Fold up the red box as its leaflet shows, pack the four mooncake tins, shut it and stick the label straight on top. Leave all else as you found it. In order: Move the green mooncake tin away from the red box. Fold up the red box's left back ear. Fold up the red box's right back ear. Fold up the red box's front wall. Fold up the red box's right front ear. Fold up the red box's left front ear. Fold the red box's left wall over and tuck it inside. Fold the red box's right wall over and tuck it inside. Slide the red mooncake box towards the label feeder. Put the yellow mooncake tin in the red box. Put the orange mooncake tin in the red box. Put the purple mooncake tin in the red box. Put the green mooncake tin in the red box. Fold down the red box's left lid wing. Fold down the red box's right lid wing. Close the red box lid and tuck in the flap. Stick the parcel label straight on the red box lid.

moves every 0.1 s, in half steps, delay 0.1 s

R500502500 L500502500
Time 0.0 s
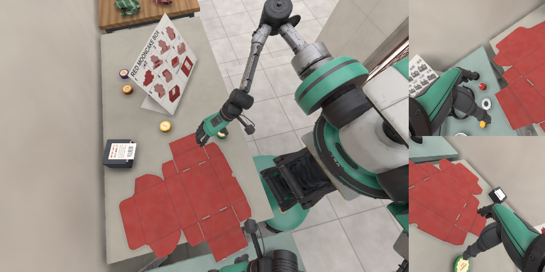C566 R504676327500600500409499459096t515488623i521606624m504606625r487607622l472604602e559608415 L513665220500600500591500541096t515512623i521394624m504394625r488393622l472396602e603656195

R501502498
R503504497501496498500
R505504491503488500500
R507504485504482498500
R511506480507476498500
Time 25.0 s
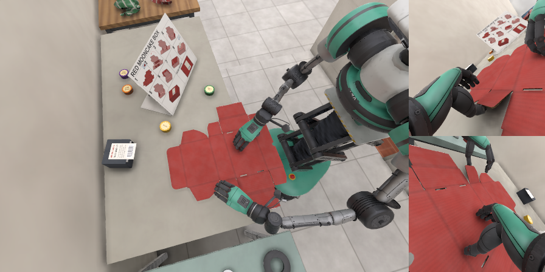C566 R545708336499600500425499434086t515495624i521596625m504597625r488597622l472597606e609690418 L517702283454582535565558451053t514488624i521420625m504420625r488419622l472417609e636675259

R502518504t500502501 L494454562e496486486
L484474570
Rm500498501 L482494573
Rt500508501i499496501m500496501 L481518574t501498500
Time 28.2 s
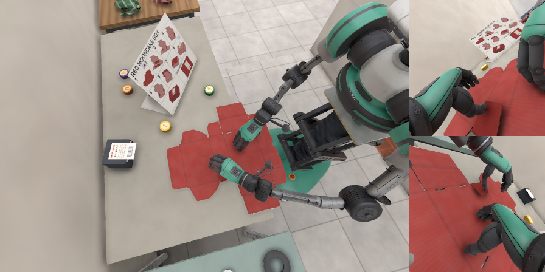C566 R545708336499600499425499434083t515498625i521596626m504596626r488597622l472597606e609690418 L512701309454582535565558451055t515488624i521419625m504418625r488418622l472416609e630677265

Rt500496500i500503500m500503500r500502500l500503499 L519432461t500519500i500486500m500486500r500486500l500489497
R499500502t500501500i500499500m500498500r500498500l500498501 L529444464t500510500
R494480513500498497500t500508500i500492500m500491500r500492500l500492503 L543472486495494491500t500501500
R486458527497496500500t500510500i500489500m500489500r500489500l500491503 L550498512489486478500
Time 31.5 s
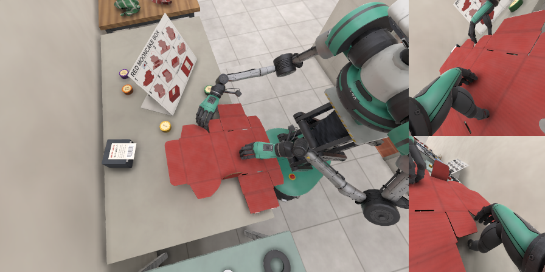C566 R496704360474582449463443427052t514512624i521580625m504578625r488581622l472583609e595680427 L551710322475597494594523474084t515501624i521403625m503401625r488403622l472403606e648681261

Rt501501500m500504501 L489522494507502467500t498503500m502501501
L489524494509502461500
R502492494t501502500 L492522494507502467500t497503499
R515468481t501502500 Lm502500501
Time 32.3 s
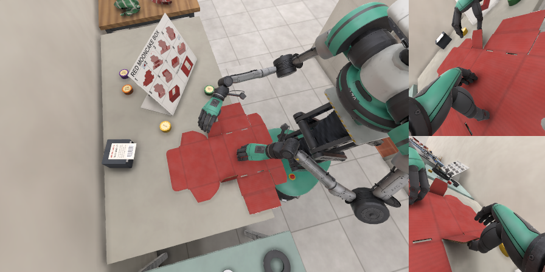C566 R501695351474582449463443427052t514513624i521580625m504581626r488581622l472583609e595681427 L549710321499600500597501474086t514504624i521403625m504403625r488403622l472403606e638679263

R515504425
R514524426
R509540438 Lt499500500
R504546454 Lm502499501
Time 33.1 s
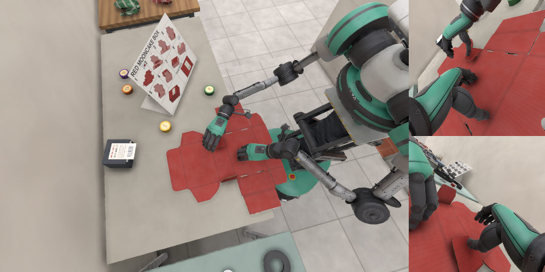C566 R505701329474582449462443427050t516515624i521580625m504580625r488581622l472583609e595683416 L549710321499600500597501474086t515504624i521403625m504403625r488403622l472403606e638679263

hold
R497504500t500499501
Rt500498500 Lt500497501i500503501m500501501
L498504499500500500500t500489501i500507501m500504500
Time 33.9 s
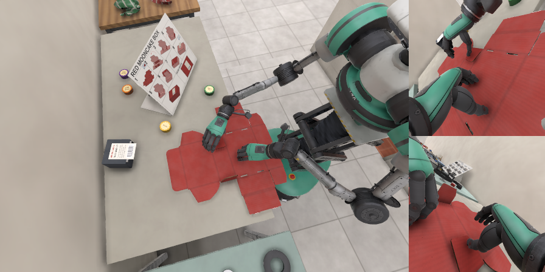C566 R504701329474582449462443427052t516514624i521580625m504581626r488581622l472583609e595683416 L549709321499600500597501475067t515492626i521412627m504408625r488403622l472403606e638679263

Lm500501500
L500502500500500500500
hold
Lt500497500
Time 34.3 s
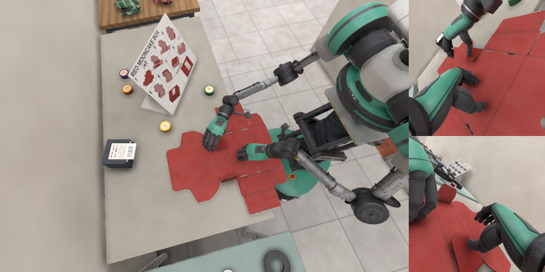C566 R504701330474582449462443427053t515513624i521580625m504581626r488581622l472583609e595683416 L549709321500600500597500475055t516482626i521415627m504409625r488403622l472403606e638679263

hold
hold
R497470516 L498504499
R495438532t499500501 Lt500507500i500496499m500498500r500499500l500499499
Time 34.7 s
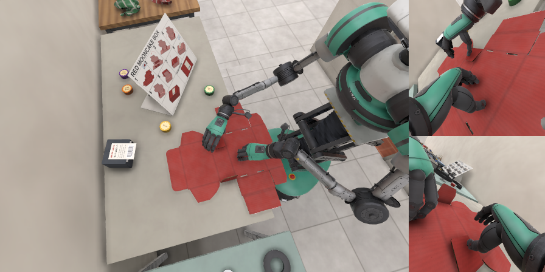C566 R504701330474582449462443427053t515513624i521580625m504581626r488581622l472583609e595683416 L549709321499600500597501474052t516479626i521416627m504410625r488403622l472403606e638679263

R499428546 Lt499518500i500489499m500493500r500498500l500498499
R513448547500498500500t500503500i500498500m500497499r500497500l500497500 L500502500t499526499i500485499m500491500r500497500l500497498
R546474542500494500500i500499500m500499499r500496500l500496500 L498492499501502498500t499524498i500488499m500492500
R579494536500490500500t501509499i500496500m500497500 L498482496501506498500
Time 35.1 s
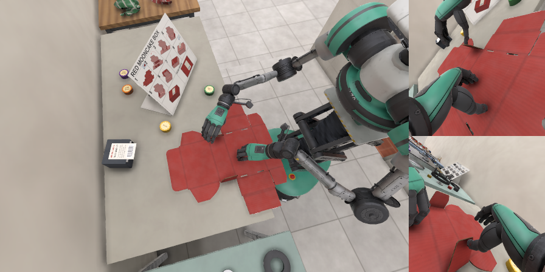C566 R505689337474582449463443427052t514513625i521579625m504580625r488580622l472582609e594682423 L549709321499600500597500474075t515495626i521406626m504404625r488401622l472403606e638679263

R604512528501488498500t500503500i500498500m500497500 L494482495500518500500t500504499
R613518522501488498500t501506499i500496500m500498500 L489490494500530500500
R614520521501488498500t500498500i501500500m500499500 L486498491500536500500
R614522521500488497500t500498500 L483502489500536500500
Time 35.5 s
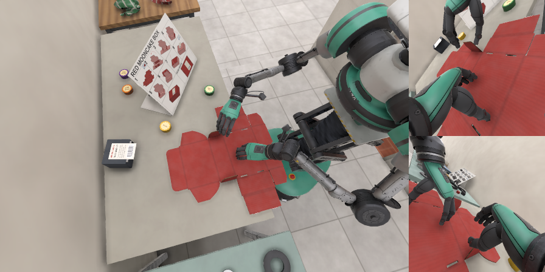C566 R524689343477582448468443424043t515519624i521576625m504577625r488577622l472579609e606685434 L548706320500600500593500464093t515507624i521400626m504400625r488400622l473403606e636677261

R613522520500486497500i500501500 L483504489502536501500
R613522520500486500500e579496549 L482504490503536500500
R614522515500486500500e578492543 L482504490502536501500
R615526508501488498500e577488539 L482504490502538501500
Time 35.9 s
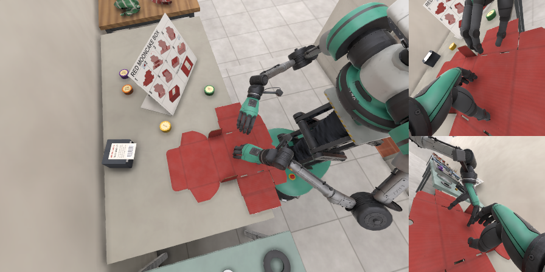C566 R546692348482583447474444421044t515517624i521576625m504577625r488577622l472579609e622685445 L544706318500600501581500441092t515507624i521400626m504400625r488400622l473403606e633673258

R607530492501492498500e571492527 L482504490500538500500
R598534474e566496510 L482504490500536500500
R584542463e559502494 L482504490502536501500
R570550462e550504486 L483504489502536501500
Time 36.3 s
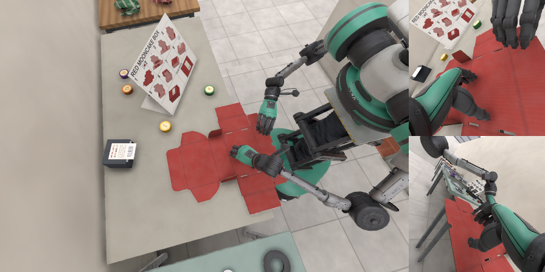C566 R568698346485583446479444420044t515517624i521576625m504577625r488577622l472579609e637684451 L541707316501600501563500422092t515507624i521400626m504400625r488400622l473403606e627671258

R547562471e531506487 L485506490500538500500
R522564482e513504490 L485508493500536500500
R505544494e502502494 L485516493500530500500
Re500500497 L487524494500522500500
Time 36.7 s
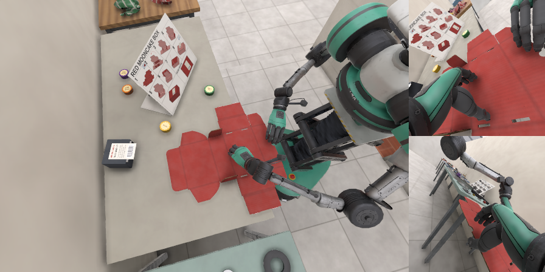C566 R578709340485583446479444420044t515517624i521576625m504577625r488577622l472579609e644685448 L538708314501600501541501409092t515507624i521400626m504400625r488400622l473403606e621668261

L494536495500512500500
R501502498 L497538497
L503538497
Lt498498501
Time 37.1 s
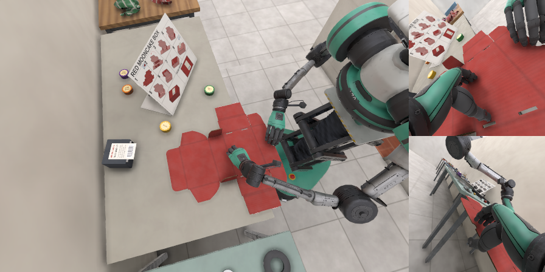C566 R578711340485583446479444420044t515517624i521576625m504577625r488577622l472579609e644685448 L535710314500600502531502405093t517509624i521400626m505401625r488400622l473403606e618668264

Lt498497501m499498501
R496504499 Lt498496501m499497501
Lt497496501
Lt497495501
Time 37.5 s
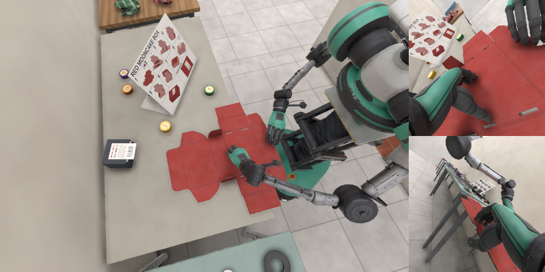C566 R579711340485583446479444420044t515517624i521576625m504577625r488577622l472579609e644685448 L535710314499600502531502405094t516509624i521400626m504401624r488400622l473403606e618668264

Lm499496502
R493504497 Lt497495501
Lt497494501
hold
Lt497494500m499496501
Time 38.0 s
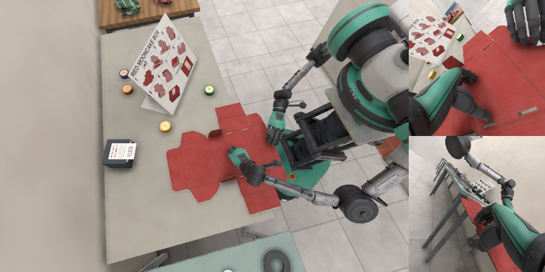C566 R578711340485583446479444420044t515517624i521576625m504577625r488577622l472579609e644685448 L535710314499600502531502405093t516508624i521400625m504401625r488400622l473403606e618668263

R494504501
hold
R484498497498498499500 Lt496493501m498496501
R467488496498494499500
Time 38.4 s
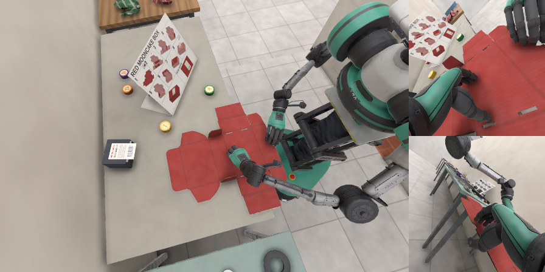C566 R578711340485583446479444420044t515517624i521576625m504577625r488577622l472579609e644685448 L536710314499600502531502405094t516508623i521400625m504400625r488400622l473403606e618668263

R453472495t500502500r500498500l500498500 Lt496492502
R448452494t500508499i500496500m500498500 Lm499496502
R444438490t498500500m500496500r500496500l500496500
R432432486500500500500t496508499i500498500m500499500r500496500l500496500 Lt496492502m500496501
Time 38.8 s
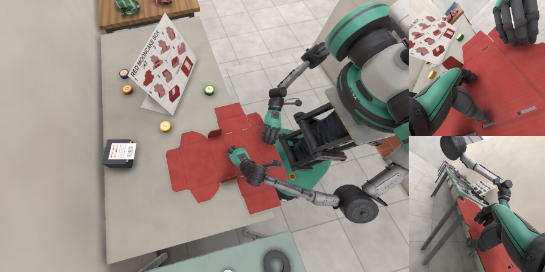C566 R572705340487583445481444419047t520515625i521576625m504577625r488576622l472578609e637686447 L535710314499600502531502405093t515508624i521400625m502400625r488400622l473403606e618668263

R418444480t495515498i500498499m500499499e428512462
R404468479t495523496i500495499m500498499e423510455
R407494478t495517497m500498499e430506456 Lt499495501i500501500m503497500
R418512480t497514497i500496500m500498500 Lt501491502i500504501m503500500
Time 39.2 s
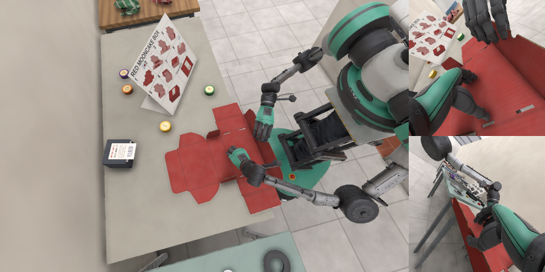C566 R559694337488583446480444419035t520523623i521571624m504574624r488572622l472574609e624688440 L535710314499600501532502405092t514506625i521400625m501398626r487400622l473403606e618668263

R443516485t497514497i500494499m500495500r500498500l500498500 Lt501484502i500508501m503503500
R468512492t497512497i500494499m500495500 Lt501480503i500509502m502504501
R493504497t494487503i500505501m500500501r500501500l500501500 Lt500481502m502504501
R510498500t493480504 Lt500485502i500504501
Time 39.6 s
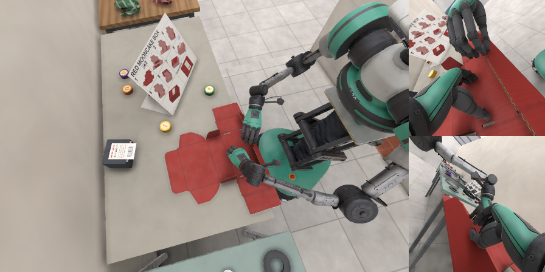C566 R547695334488583445481444419015t520537621i521564623m504569624r488570622l472573609e615688435 L535710314499600501532501405090t515506625i521404626m502398625r488400622l473402606e618668263

R519492502499500502500t493475504i500510502m500506501r500504500l500504500 Lt500486502m502504501
R522492505497500500500t494481501 Lt500487502i500503500m502503501
R522494508t495485500i500504500m500505500r500504500l500504500 Lt500489502i500502500
R522496510i500503500r500503500l500503500 Lt500490502i500501500m502502501
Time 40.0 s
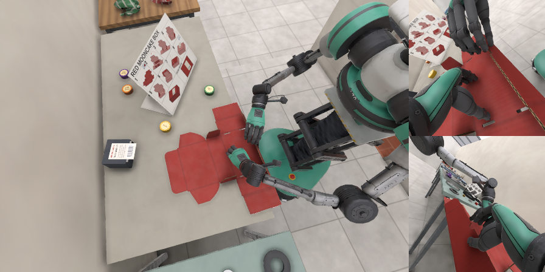C566 R551693335487582445481443420044t515515625i521574626m504574625r488574622l472576609e618688437 L535710313499600501532501405090t515506625i521404626m502398625r488400622l473402606e618667263

R523498516497500500500t497493499i500505500m500504500r500505500l500505500 Lt500492501i500500501
R522500523496500502500t498497499 Lt500494501i500499500m502501501
R523504532494500501500t498498499i500505500m500505500r500505500l500505500 Lt500495501
R523506535494500501500t499500499 Lt500492501i500500499
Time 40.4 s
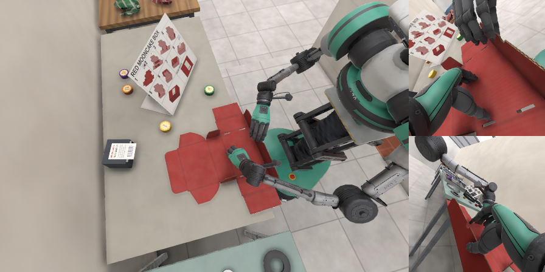C566 R557691338487581443481441421059t513505624i521578626m504578625r488579622l472581609e623688441 L535710313499600501532501405090t515507624i521404627m502399625r488400622l473402606e618668263

R521510538494500501500t500499500i500505500m500505500r500505500l501503500 Lt500488502i500501499m502502500
R515512538494500501500t502503500i500503500l500503500 Lt500484503i500502500m502503501
R510512542494500501500t503502501i500505500m500505500r500505500l501503500e537488525 Lt500485503
R502516548494500501500i500503500 Lt500487502i500500499m501502501
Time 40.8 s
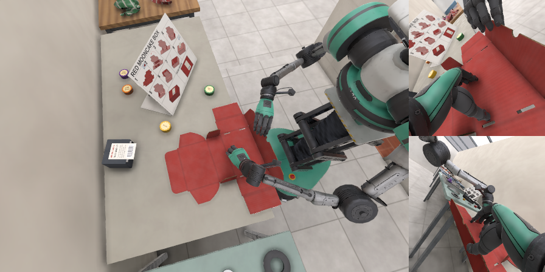C566 R562692346486578440482438424064t513505624i521583626m504583625r488584622l472585609e631685448 L535710314499600501532501405089t515507624i521406627m503399625r488400622l473402606e618668264

R493518553494498501500t501499500i500505500m500505500r500505500l501502500 Lt500484502i500501499m501503501
R485522557494498501500i500503500 Lt500480503i500504500m501504501
R482524557494500501500t500496500i500505500m500504500r500505500l500503499 Li500504500
R482524557494500501500i500503500m500503500l499504499 Lt500481503i500503500
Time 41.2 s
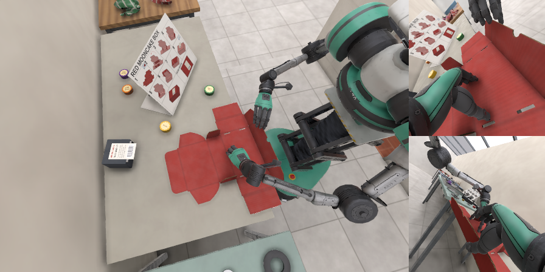C566 R561694356485576436483435426068t515506624i521588626m504588625r487589622l473589609e638683452 L535710314499600501532501405089t515507624i520407628m503399625r488400622l473402605e618668263

R469520547496500499500t500496500i500503500m500503500l499505499 Lt500480503i500503500
R452518531497498500500 Lt501477502i500504500m501505501
R437510508498490499500 Lt501475502i500505500m502506501
R434498490500480500500l500502499 Lt501475502i500505500
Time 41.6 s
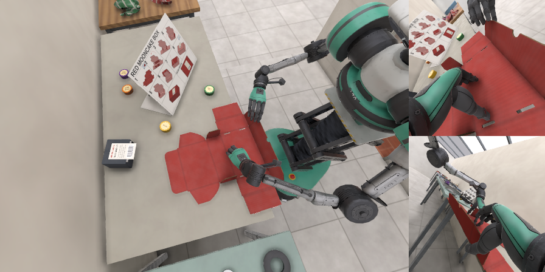C566 R556697366485573433483432429075t515502624i521592626m504592625r487592622l472592608e638683452 L535710314499600501532501405087t515506625i520408628m503399625r488400622l473401605e618668263

R437488472500470500500 Lt501476502i500504500
R449484458500466500500 Lt501478502i500503500m501505501
R463486447501462498500 Lt501479502i501502500
R479490437501462498500t499502501 Lt501481502i501502499m501504501
